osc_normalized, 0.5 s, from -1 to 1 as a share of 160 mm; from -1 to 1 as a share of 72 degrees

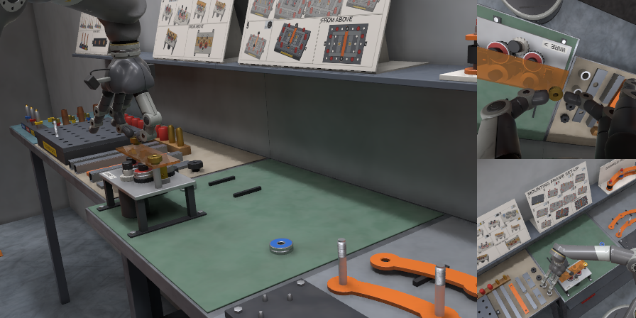R 611 117 141, 2 6 -100, 13 99 6, 24, tips 0 -25 158, 30 121 160, 0 22 160, -30 124 158. Base. Camera -132 -748 388, 76 60 -27, 60 -80 -9

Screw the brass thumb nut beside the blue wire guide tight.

[-0.008, -0.004, -0.001, 0.002, 0.002, 0.749, 0.68, 0.000, 0.000, 0.000, 0.000, 0.016, -0.014, 0.000, 0.000, 0.000, 0.000, 0.000, 0.000, 0.000, 0.000, 0.000]
